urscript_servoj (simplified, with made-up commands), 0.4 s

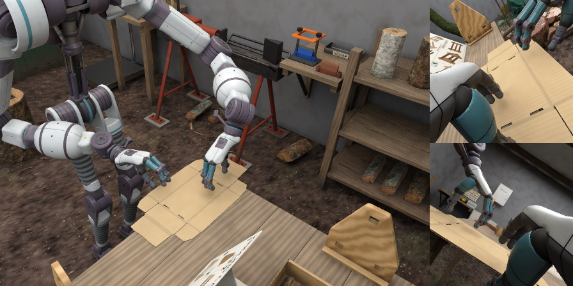R joints -19 15 -27 119 -70 -26 73, 441 -47 827, 70 8 -71, 71 8 70, 70, tips 21 13 153, 30 103 155, 6 103 155. L joints 43 41 -53 97 78 -60 -50, 592 99 842, 6 -3 -100, -9 99 -4, 83, tips 21 -6 153, 30 -110 155, 6 -109 154. Torso joints 566. Base. Camera 1211 -672 1772, -50 61 -62, 77 64 1
right: servoj([-0.3239, 0.2694, -0.4780, 2.0849, -1.2296, -0.4527, 1.2739])
right: rq_move(105)
right: set_thumb([0.021, 0.013, 0.153])
right: set_index([0.030, 0.103, 0.155])
right: set_middle([0.006, 0.103, 0.155])
left: servoj([0.7545, 0.7108, -0.9237, 1.6907, 1.3666, -1.0511, -0.8746])
left: rq_move(78)
left: set_thumb([0.021, -0.006, 0.153])
left: set_index([0.030, -0.110, 0.155])
left: set_middle([0.006, -0.109, 0.154])
set_torso([0.566])
set_base([0.000, 0.000, 0.0000])

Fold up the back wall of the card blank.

right: servoj([-0.2336, 0.2827, -0.5039, 2.0489, -1.1053, -0.4930, 1.1964])
right: set_thumb([0.021, 0.012, 0.153])
right: set_middle([0.006, 0.104, 0.155])
left: servoj([0.7756, 0.6676, -0.9669, 1.6313, 1.3739, -1.1041, -0.9506])
left: rq_move(63)
left: set_thumb([0.021, -0.003, 0.153])
left: set_index([0.030, -0.113, 0.155])
left: set_middle([0.006, -0.113, 0.154])
set_base([0.000, 0.000, 0.0005])
